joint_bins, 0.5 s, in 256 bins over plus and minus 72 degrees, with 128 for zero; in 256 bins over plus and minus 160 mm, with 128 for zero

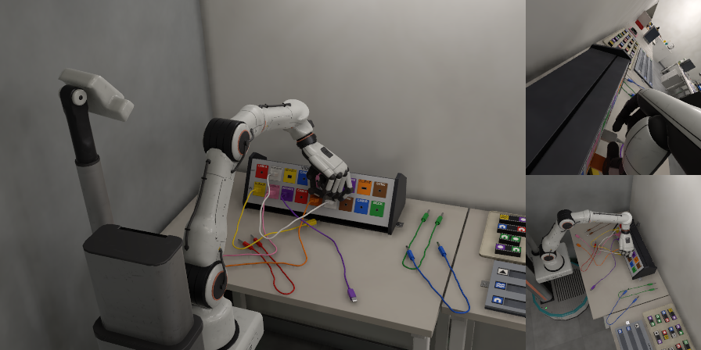R joints 4 28 83 -62 96 67, 629 -153 85, -16 8 -98, -7 -99 -7, 11, tips 21 44 154, 25 89 157, 9 64 89, -15 61 79, -31 59 72. Torso joints 362. Base. Camera -1021 -692 1178, 79 36 -50, 38 -92 -7

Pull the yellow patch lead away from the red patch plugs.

114 101 156 124 135 171 20 130 128 129 128 128 128 127 126 140 128 126 135 129 124 135 128 128 128 128
